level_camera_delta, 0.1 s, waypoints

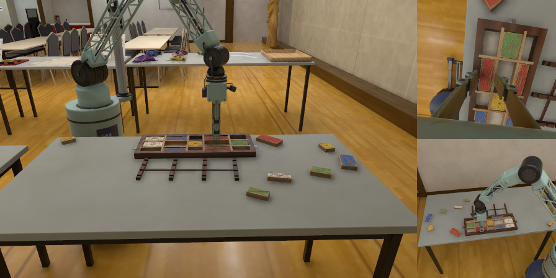R 32 534 1268, 0 100 0, 2 0 -100, 52. Base. Camera 585, 0 41 91, 100 0 0

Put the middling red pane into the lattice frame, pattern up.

R507490500499500500518 B500500500
